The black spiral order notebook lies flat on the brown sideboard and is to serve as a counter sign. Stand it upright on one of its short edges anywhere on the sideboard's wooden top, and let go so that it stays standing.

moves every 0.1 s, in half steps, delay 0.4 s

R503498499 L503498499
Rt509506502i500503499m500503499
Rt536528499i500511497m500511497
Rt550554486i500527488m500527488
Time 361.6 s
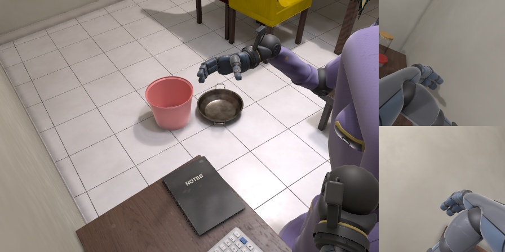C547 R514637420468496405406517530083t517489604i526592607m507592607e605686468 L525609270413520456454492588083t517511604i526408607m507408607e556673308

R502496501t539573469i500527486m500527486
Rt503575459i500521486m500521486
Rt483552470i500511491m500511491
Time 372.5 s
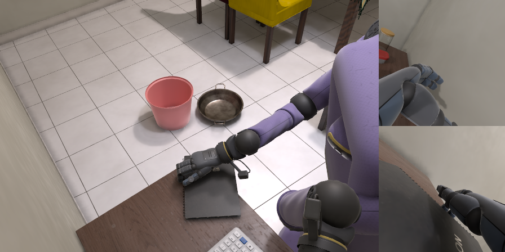C547 R492705386453588492413453485000t559581568i526578601m507578601e586692447 L522620270413523456453494588083t517511604i526408607m507408607e555676343

R532488528485484531500i500501500m500501500
R532492528486484529500
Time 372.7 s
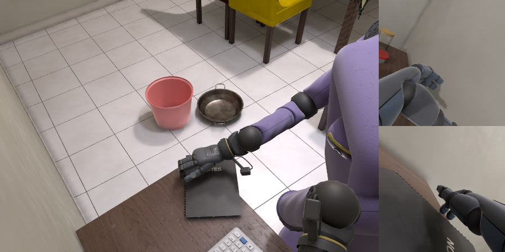C547 R493702387450586490415449485000t559581568i526578601m507578601e587693448 L522620270413523456453494588083t517511604i526408607m507408607e555676343

R531496530486486529500
R532498528486486529500
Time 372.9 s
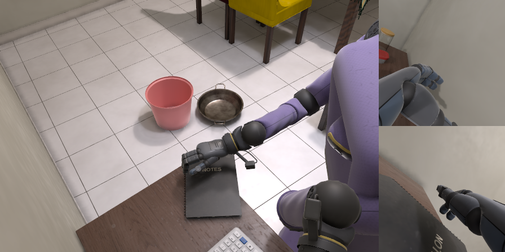C547 R496698391441578481424438483000t559581568i526578602m507578602e594696456 L522620270413523456453494588083t517511604i526408607m507408607e555676343

R533502526486484529500
R532504528485484531500
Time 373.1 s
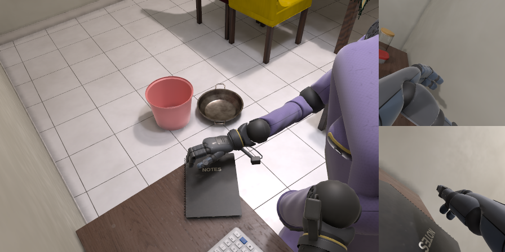C547 R498697393435572475430431482000t559581568i526578602m507578602e598696459 L522620270413523456453494588083t517511604i526408607m507408607e555676343

R532506528485484531500
R533506526486484529500
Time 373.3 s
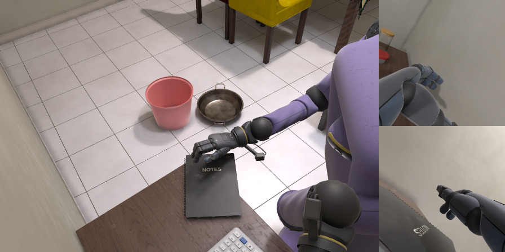C547 R502697397428561466441421483000t559581568i526578602m507578602e608699461 L522620270413523455453494588083t517511604i526408607m507408607e555676343

R532508528486486529500
R530508527485486531500
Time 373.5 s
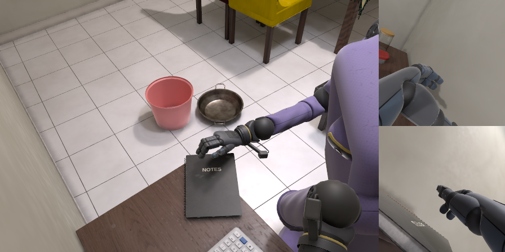C547 R506697399425551459451414484000t559581568i526578602m507578602e615702459 L522620270413523455453494588083t517511604i526408607m507408607e555676343

R530510527485484531500
R532512528486484529500
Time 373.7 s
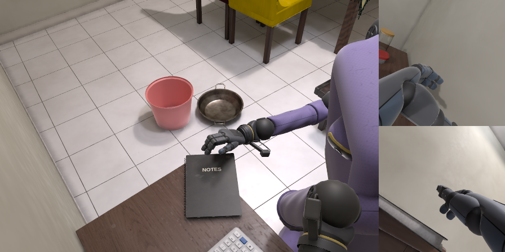C547 R509698402422540452462409486000t559581568i526578602m507578602e620703455 L522620270413523455453494588083t517511604i526408607m507408607e555676343

R532512528487486527500
R525508523488488523500
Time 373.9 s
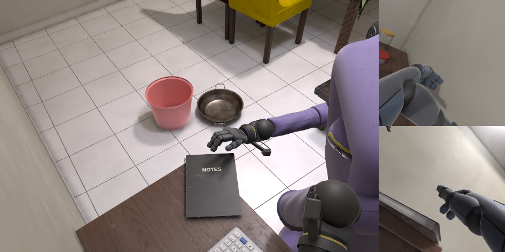C547 R511699405421532447470405488000t559581568i526578602m507578602e622704454 L522620270413523456453494588083t517511604i526408607m507408607e555676343

R519506516491492516500
R511502509496496509500
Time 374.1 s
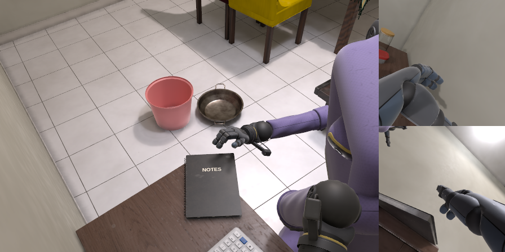C547 R515700408422520441482402492000t559581568i526578602m507578602e622704452 L522620270413523456453494588083t517511604i526408607m507408607e555676343

hold
hold
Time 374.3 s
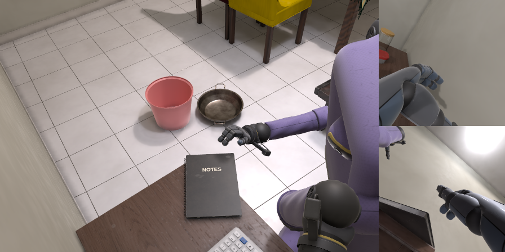C547 R518701411423509436492400496000t559581568i526578602m507578602e621704452 L522620270413523456453494588083t517511604i526408607m507408607e555676343

hold
hold
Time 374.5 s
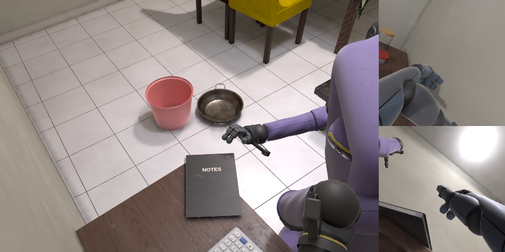C547 R520702413425502434498400499000t559581568i526578602m507578602e620704452 L522620270413523456453494588083t517511604i526408607m507408607e555676343

hold
R501498498
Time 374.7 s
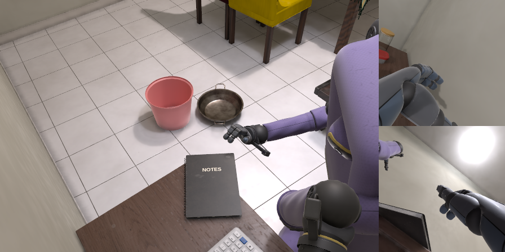C547 R520702413426500433500400500000t559581568i526578602m507578602e620704452 L522620270413523456453494588083t517511604i526408607m507408607e555676343

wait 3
Rt504495503i500501501m500501501
Rt510475516i500504502m500504502
Rt501448531i500509504m500506503
Rt473427534i500511504m500511504
Rt454431522i500509503m500507503
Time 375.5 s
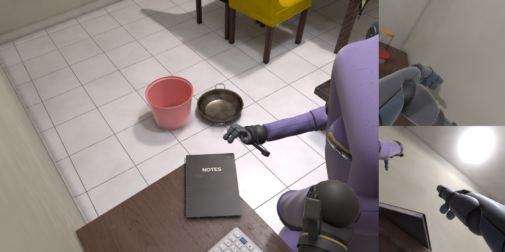C547 R520702413426500433500400500000t559581568i526579602m507579602e619704452 L522620270413523456453494588083t517511604i526408607m507408607e555676343

Rt460455508i500506501m500506501
Rt477476498
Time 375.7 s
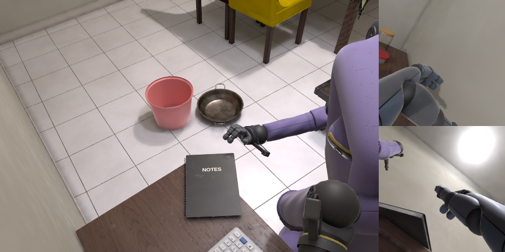C547 R520702413426500433500400500000t566569577i526581603m507581603e619704452 L522620270413523456453494588083t517511604i526408607m507408607e555676343

Rt489490497
Rt493499499i500499500m500499500
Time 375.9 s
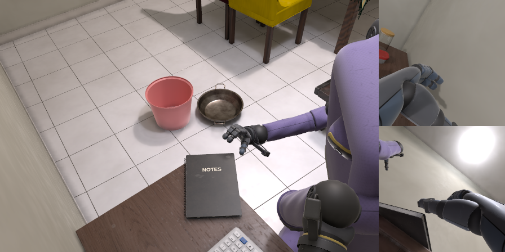C547 R520702413426500433500400500049t554524603i526588606m507588606e619704452 L522620270413523456453494588083t517511604i526408607m507408607e555676343

R498496488t495514501i500488500m500488500e493498501
R492496473500502500500t498516501e486498498
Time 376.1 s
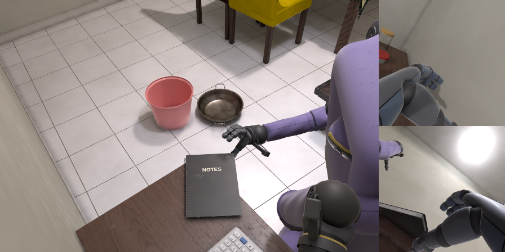C547 R520702413426500433500400500080t526496606i526591606m507591606e619704452 L522620270413523456453494588083t517511604i526408607m507408607e555676343

R483498461500506500500t499513500i500488500m500488500e480500485
R478498454500506500500t500511500i500488500m500488500e476500469
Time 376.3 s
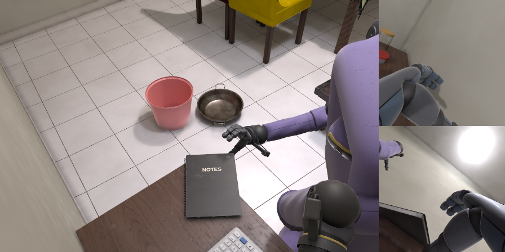C547 R520702413426500433500400500083t521491605i526592606m507592606e619704452 L522620270413523456453494588083t517511604i526408607m507408607e555676343

R476496453500504500500t500513500i500488500m500488500e473500465
R477496461t500509500i500488500m500488500
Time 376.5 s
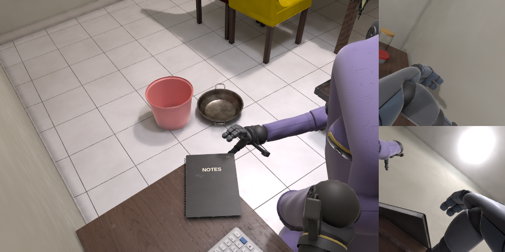C547 R520702411425500433500400500072t517498606i526586607m507586607e618704452 L522620270413523455453494588083t517511604i526408607m507408607e555676343

R482498471i500489500m500489500
R487498480t500503500i500495500m500495500
